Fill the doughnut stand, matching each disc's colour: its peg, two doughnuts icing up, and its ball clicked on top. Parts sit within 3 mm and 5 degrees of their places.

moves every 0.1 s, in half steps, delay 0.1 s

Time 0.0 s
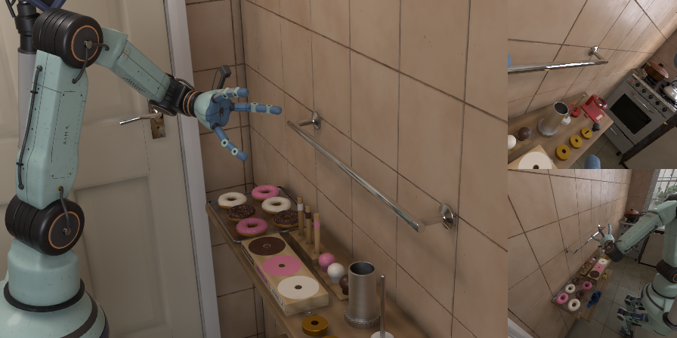C524 R489630608580508440440495420142t500418647i571541647m429541647e403573585

hold
B499502500
B497508500
B495516500
B493523500
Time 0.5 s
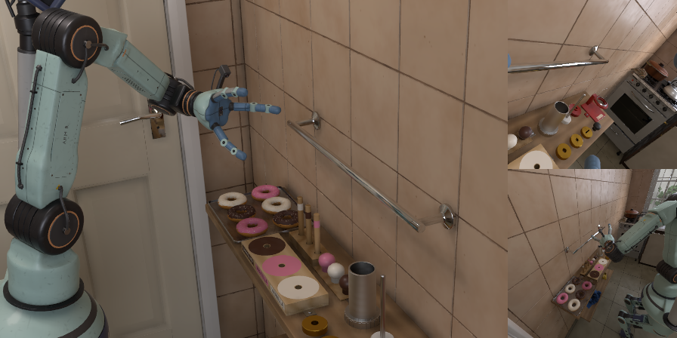C524 R488630610580508440440495420142t500418647i571541647m429541647e402573586

B492528500
B491531500
B490532500
B490530500
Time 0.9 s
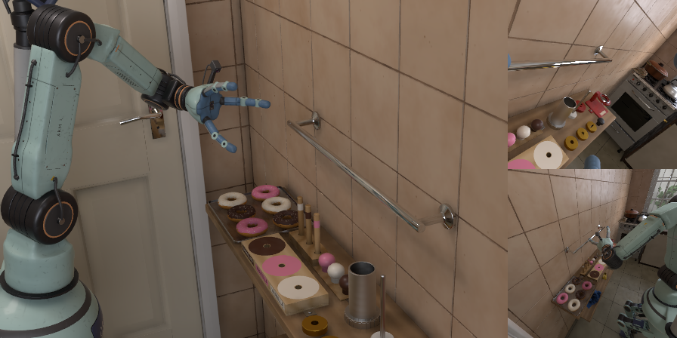C524 R482630622580508440440495420142t500418647i571541647m429541647e397573597

B492525500
B494520500
B496513500
hold
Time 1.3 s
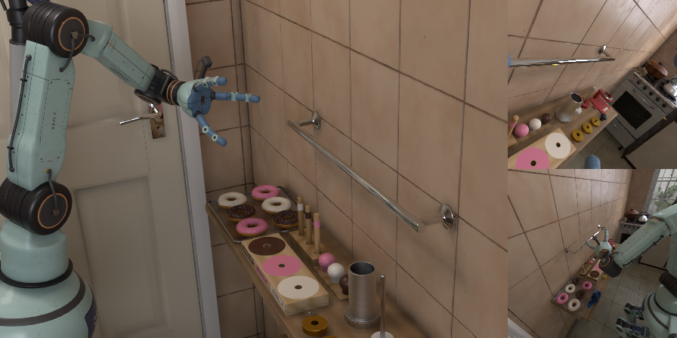C524 R477630632580508440440495420142t500418647i571541647m429541647e391574608

hold
hold
hold
hold
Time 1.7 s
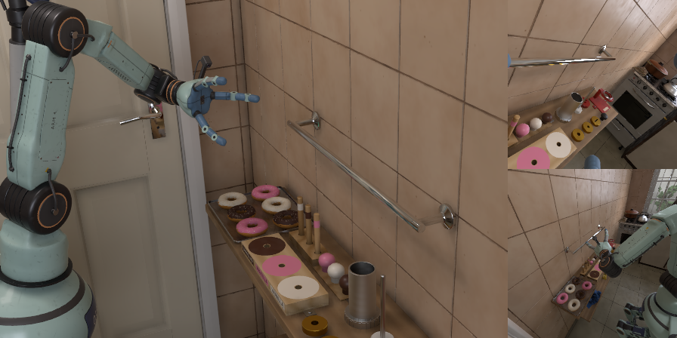C524 R477630632580508440440495420142t500418647i571541647m429541647e391573608

hold
hold
R504520489508506509500t500505500i495497500m505497500
R505542478516514516500t500512500i490494500m510494500
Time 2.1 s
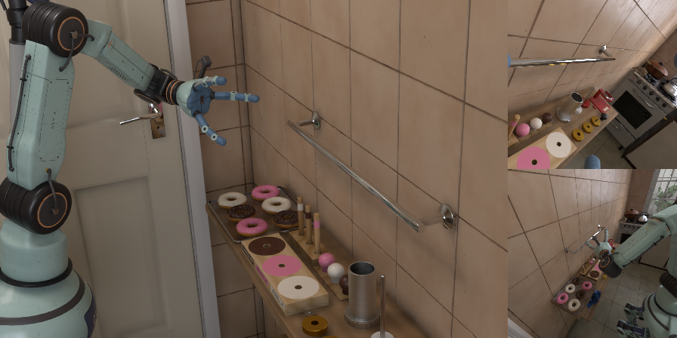C524 R477631632579509440440495420142t500418647i571541647m429541647e391573609

R506564468526520525500i490494500m510494500
R505582464534526532500t500510499i491495499m509495499
R502588467540530532500t500506500i491495500m509495500
R497586478545530529500t500505500i490495500m510495500
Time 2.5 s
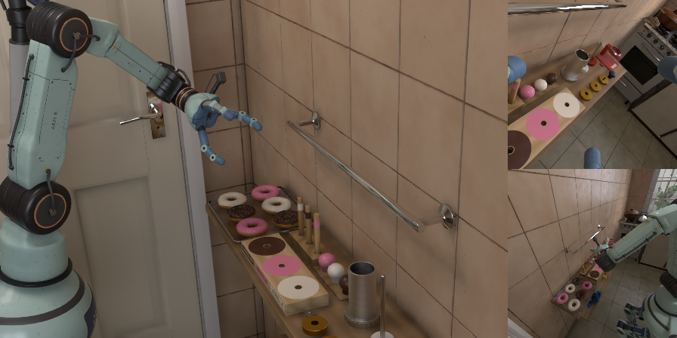C524 R477647624564537432428498431119t500432647i558534647m442534647e393574609

R495580488548530526500t500505500i490494500m510494500
R496572499550530522500t500507500i490494500m510494500
R501566511551530517500t500508500i490494500m510494500
R507556519551530512500t500508500i490494500m510494500
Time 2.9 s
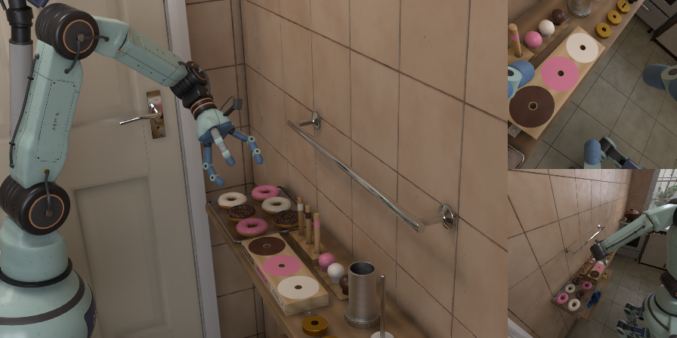C524 R476665623539570440413505450097t500439647i547527647m453527647e396575610

R513546525552532508500t500508500i490494500m510494500
R519538531553532504500t500508500i490494500m510494500
R529528534552530500500t500509500i489494500m511494500
R539518536553532498500t500510500i489494500m511494500
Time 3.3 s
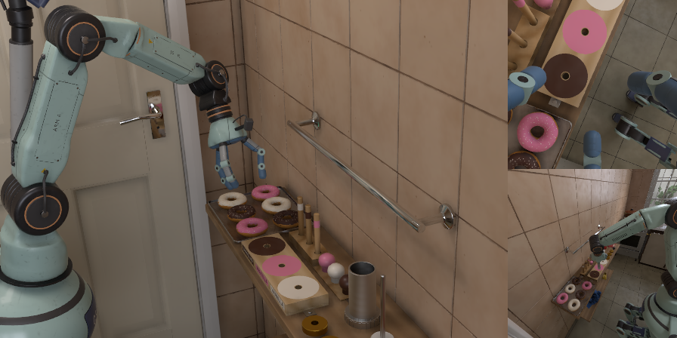C524 R479675630523590464404515477073t500449647i535520647m465520647e400577609

R550506535552534494500t500512500i489494500m511494500
R557498533552534489500t500512500i490494500m510494500
R563488527549534486500t500512500i495497500m505497500
R567486520544532487500t500512500i496497500m504497500
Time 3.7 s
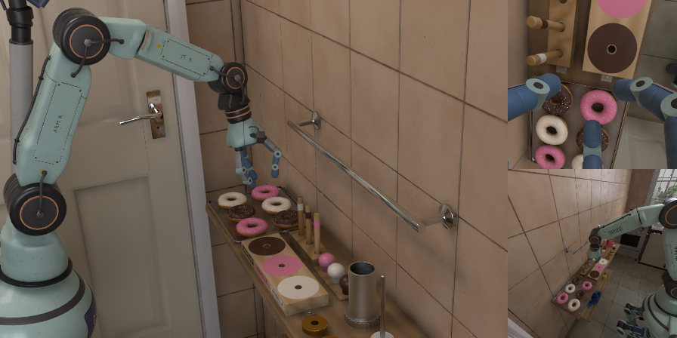C524 R491676638524597495403524510045t500463647i523514647m477513647e403578608

R562502516531522489500t500510500i499499500m501499500
R552524515517512493500t500507498i489493496m511493496
R539536515508506496500t500504500i499500500m501500500
R527534509t500507497i491495496m509495496
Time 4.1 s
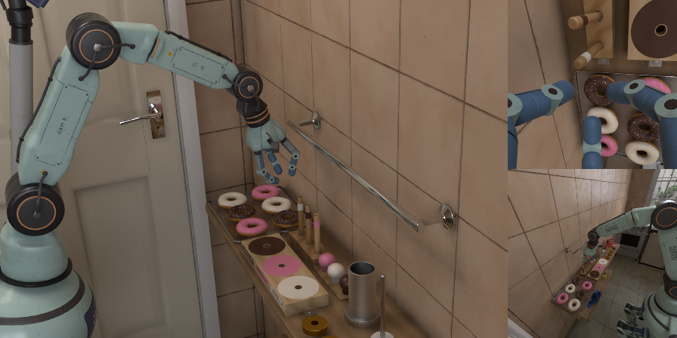C524 R504678642530595510408526529028t500474646i517510646m482510646e409581607

R513520504t500513495i486492492m514493492
R502506501t500500501i503502501m497502501
hold
hold
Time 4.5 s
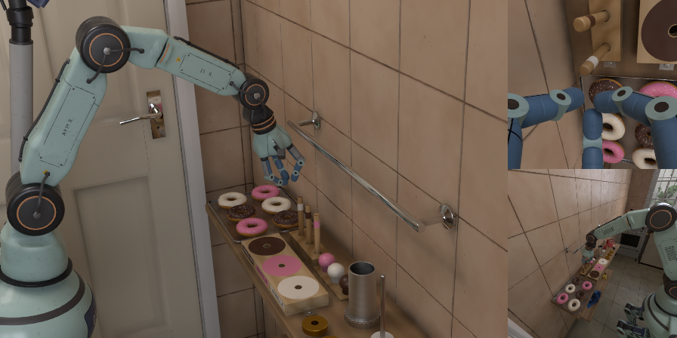C524 R506682642531595510408527529014t500481644i511507643m488507643e413583609

R509514499
R517528499
R526542498
R530550497
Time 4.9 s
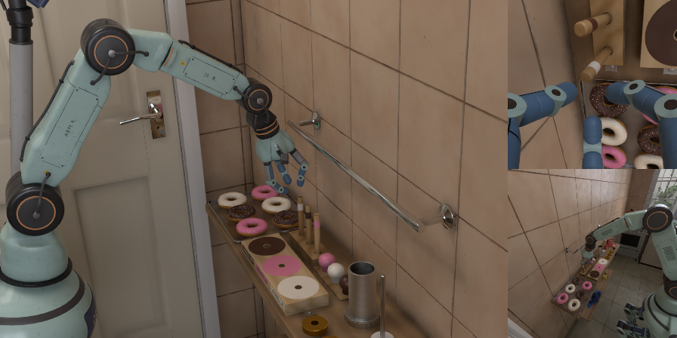C524 R509686642531595510408527529030t500476647i519511646m481511646e416585610

R524546497
R513536500
R504530499
R500526500
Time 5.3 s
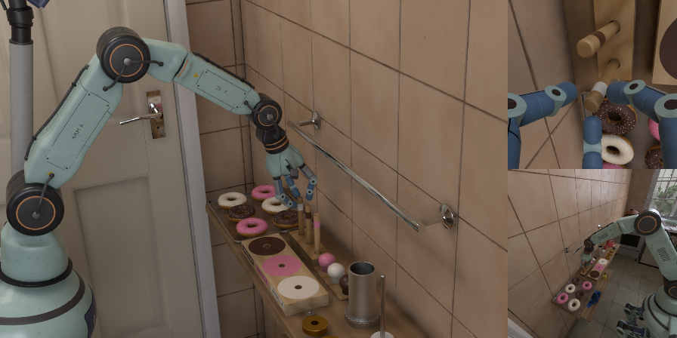C524 R513695642531595510408527529030t500476647i520511646m480511646e422590611

R500514500
hold
hold
Rt500506500i496498500m504498500
hold
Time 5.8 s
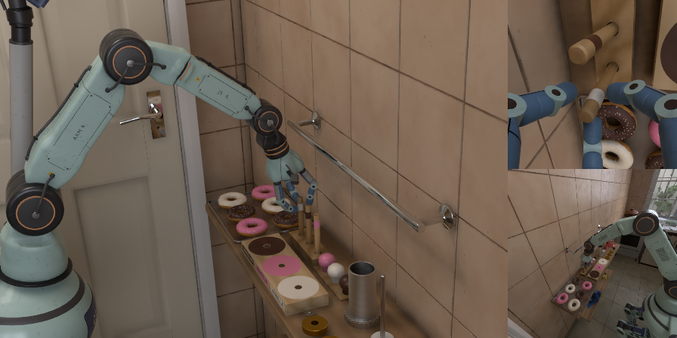C524 R513698642531595510408527529030t500476647i520511646m480511646e424591612

Rt500506500i496498500m504497500
Rt500506500i496497500m504497500
Rt500505500i496497500m504497500
Rt500506500i496497500m504498500
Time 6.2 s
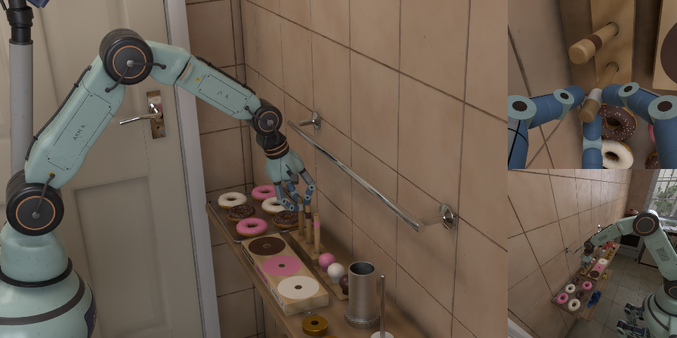C524 R513698642531595510408527529018t500484647i515509647m485508647e424591612

Rt500506500i496498500m504498500
Rt500504500i498499500m505498500
Rt500504497i495497497m505497497
Rt500507495i490494494m510494494
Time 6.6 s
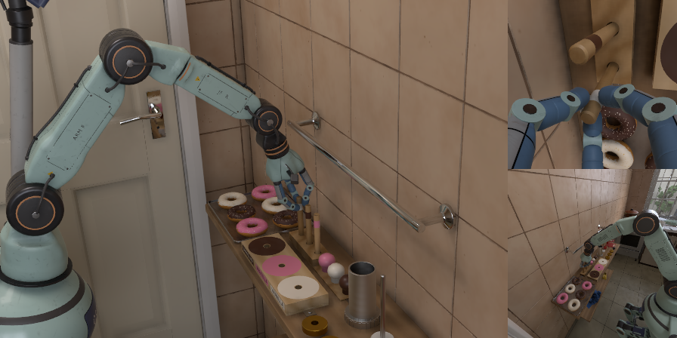C524 R513698642531595510408527529012t500488648i513507647m488507648e424591612

R500502500t500511493i485492491m514491490
Ri486493492m513492492
Rt500510495
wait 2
R500480500
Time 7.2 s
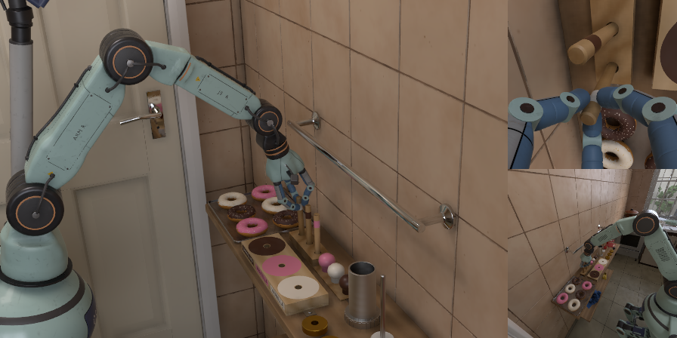C524 R513698642531595510408527529009t500489646i512506646m488506646e424591612

R499460497
R495460484500502500500
R488472467499506502500
R477486442501510503500
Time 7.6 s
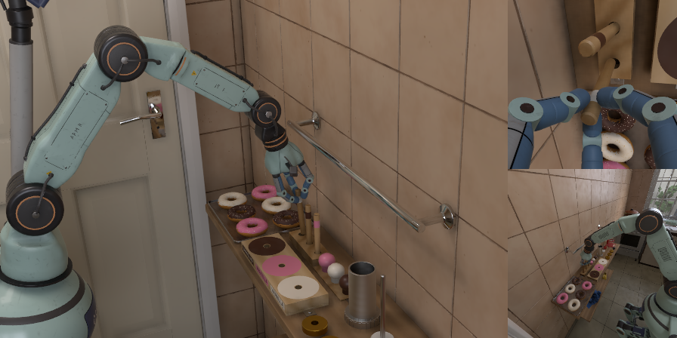C524 R513692640531595510408527530009t500489646i512506646m488506646e421588610

R469494421501514503500
R464496409499516504500
R465498407499518504500
R474498405499518504500
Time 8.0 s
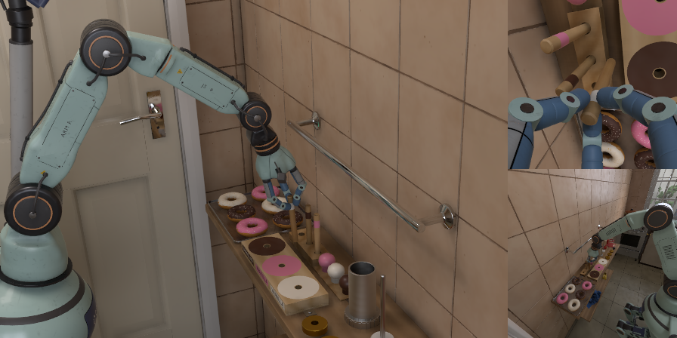C524 R506689624530595508411525539009t500489646i512506646m488506646e415583604

R483498404499518504500
R498498403498520506500
R508498402498522506500
R519498407497520503500
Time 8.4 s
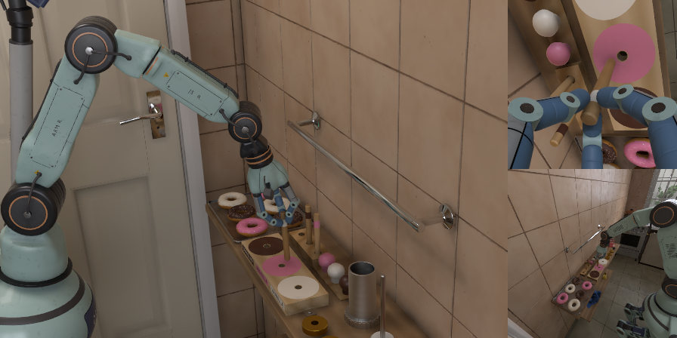C524 R503689603528596503417523551009t500489646i512506646m488506646e411581599

R524498411497520503500
R521498433499516504500
R515498454499510502500
R507500479
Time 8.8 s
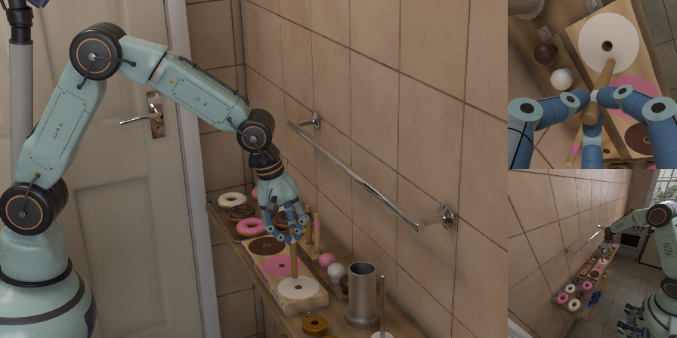C524 R507688584525597499425521562009t500489646i512506646m488506646e416583594

R502500494498502499500
hold
hold
hold
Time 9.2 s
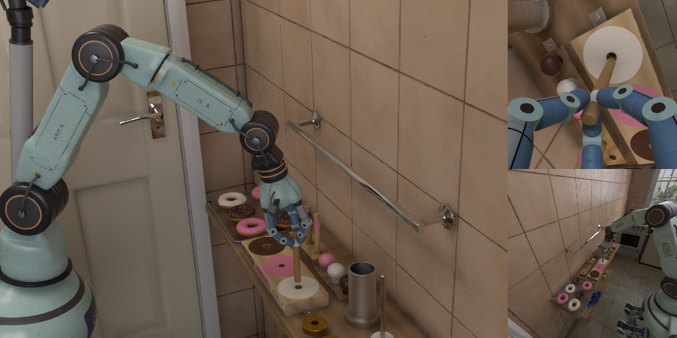C524 R508688581525597498426521564009t500489646i512506646m488506646e417584594

R501502498502500501500
R502506494
R501508492504500499500
R501508492504500499500
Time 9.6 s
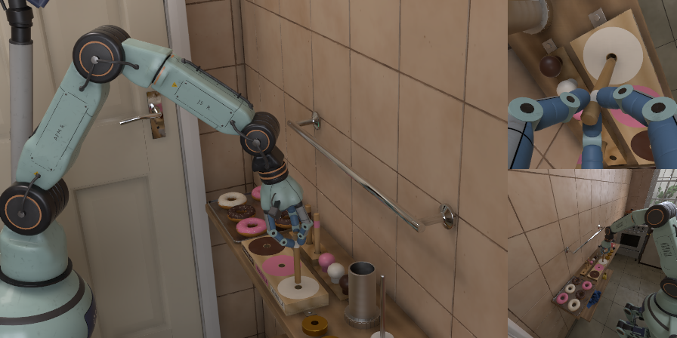C524 R508689580525597499426520564009t500489646i512506646m488506646e417584593

R500510494
R501512498
R500512500
R500510500
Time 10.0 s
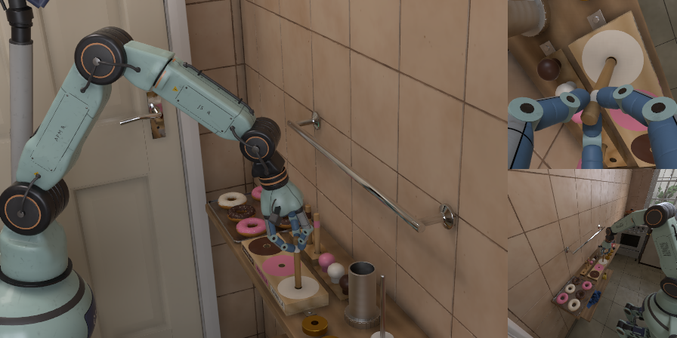C524 R508692579525597500426519565009t500489646i512506646m488506646e418585592

R500510500i487494493m514493492
R500510500
R500512500
R500512500
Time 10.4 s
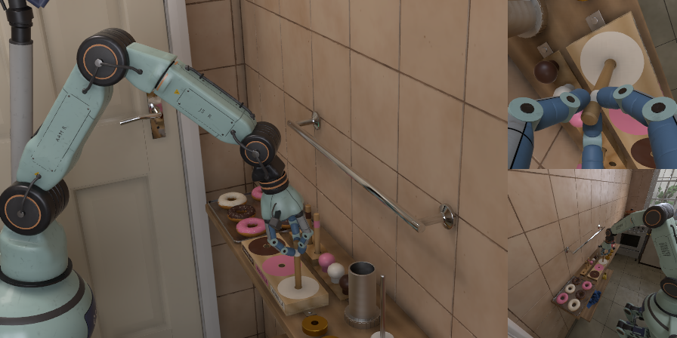C524 R508694579525597500426519565009t500489646i512506646m489507646e419586592

R500512500
R500512500
R500510500
R500510500
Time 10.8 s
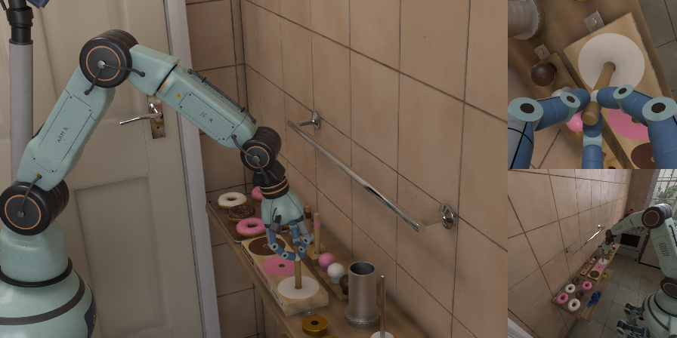C524 R508697579525597500426519565009t500489646i512506646m489507646e420586592

R499510502
R499506502
R500500500
hold
hold
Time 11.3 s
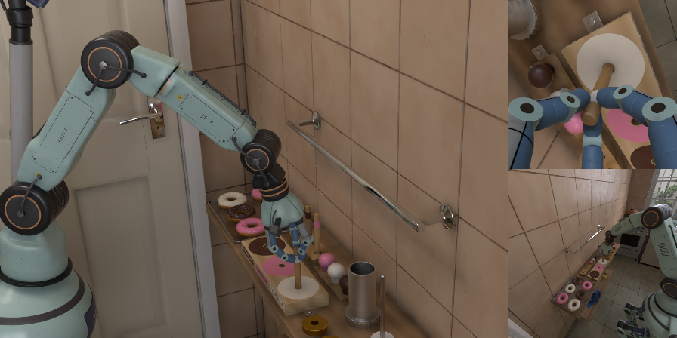C524 R508698579525597500426519565009t500489646i512506646m489507646e421587592

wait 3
Rt500507496i488495494m512493493
Rt500503499i495498498m505497498
Rt500499500i501500500m499500500
Rt500497500i502501500m498502500
Rt500496500i504502500m496503500
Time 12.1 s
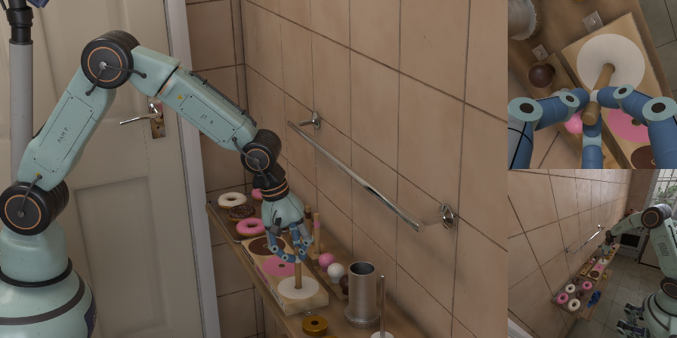C524 R508698579525597500426519565011t500488646i512507646m488507647e421587592

Rt500493500i505504500m495503500
Rm496502500
Ri502502500m498501500
hold
